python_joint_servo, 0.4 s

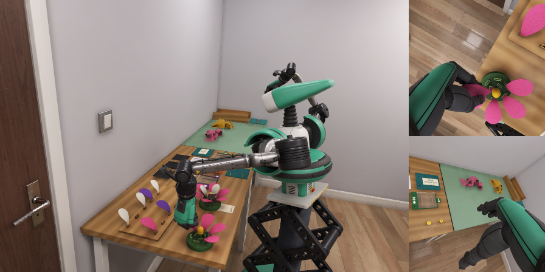R joints 152 81 -82 116 -86 116 -132, 352 -358 431, 1 0 -100, 96 -29 1, 96, tips 15 -12 123, 21 106 124, 4 106 125, -13 107 122, -28 104 102. L joints 72 142 -81 108 116 -81 54, 132 563 134, 1 -72 -69, 2 -69 72, 0, tips 15 -39 125, 24 -52 126, 6 -52 126, -10 -42 56, -22 -41 51. Torso joints 201. Base. Camera -408 1171 695, 61 -73 -30, -76 -65 5
right.servo_j([2.651, 1.408, -1.433, 2.018, -1.502, 2.019, -2.308])
right.gripper.move(0.096)
right.move_thumb(0.015, -0.012, 0.123)
right.move_index(0.021, 0.106, 0.124)
right.move_middle(0.004, 0.106, 0.125)
right.move_ring(-0.013, 0.107, 0.122)
right.move_little(-0.028, 0.104, 0.102)
left.servo_j([1.261, 2.484, -1.421, 1.877, 2.023, -1.410, 0.942])
left.gripper.move(0.000)
left.move_thumb(0.015, -0.039, 0.125)
left.move_index(0.024, -0.052, 0.126)
left.move_middle(0.006, -0.052, 0.126)
left.move_ring(-0.010, -0.042, 0.056)
left.move_little(-0.022, -0.041, 0.051)
torso.move(0.201)
base.move(0.000, 0.000, 0.000)

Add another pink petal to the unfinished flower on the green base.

right.servo_j([2.653, 1.410, -1.432, 2.017, -1.501, 2.021, -2.310])
left.servo_j([1.291, 2.457, -1.557, 1.884, 1.964, -1.317, 0.948])
left.move_thumb(0.016, -0.050, 0.121)
left.move_index(0.023, -0.047, 0.124)
left.move_middle(0.006, -0.046, 0.124)
left.move_little(-0.021, -0.041, 0.052)
